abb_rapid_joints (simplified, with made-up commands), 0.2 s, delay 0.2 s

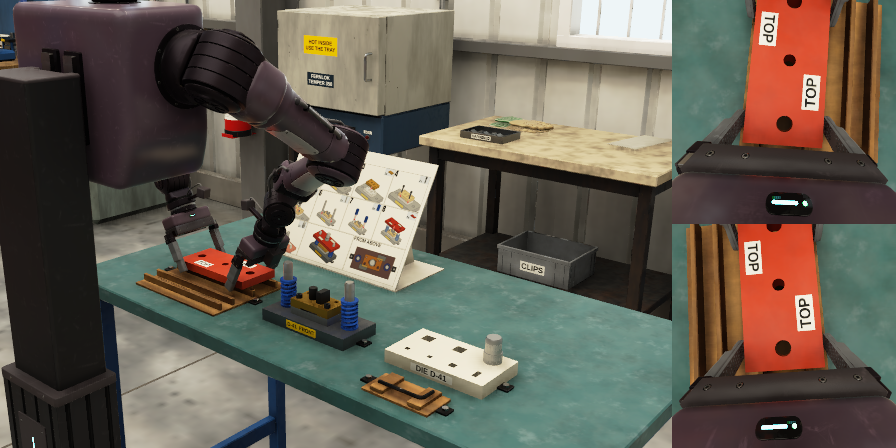R joints 56 5 -94 62 -44 -8 -133, 454 133 29, 1 47 -88, 100 -2 0, 110. L joints 48 55 -79 70 -55 15 -172, 457 297 29, -1 -47 -88, -100 2 0, 110. Torso joints 907. Base. Camera -762 -1142 724, 73 61 -31, 64 -76 0
T_ROB_R: MoveAbsJ [56.1,5.5,-94.2,61.8,-43.8,-7.6,-133.4], v10, fine, tool0;
T_ROB_R: g_MoveTo 110.0;
T_ROB_L: MoveAbsJ [48.4,55.3,-79.4,69.9,-54.7,15.3,-172.1], v10, fine, tool0;
T_ROB_L: g_MoveTo 109.9;
Set_torso [907.2];
Set_base [0.0,0.0,0.0];

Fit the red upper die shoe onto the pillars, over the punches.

T_ROB_R: MoveAbsJ [56.2,5.5,-94.2,61.9,-43.9,-7.6,-133.3], v10, fine, tool0;
T_ROB_R: g_MoveTo 70.0;
T_ROB_L: MoveAbsJ [48.4,55.2,-79.4,69.8,-54.8,15.4,-172.2], v10, fine, tool0;
T_ROB_L: g_MoveTo 69.9;
Set_base [-0.1,0.0,0.0];
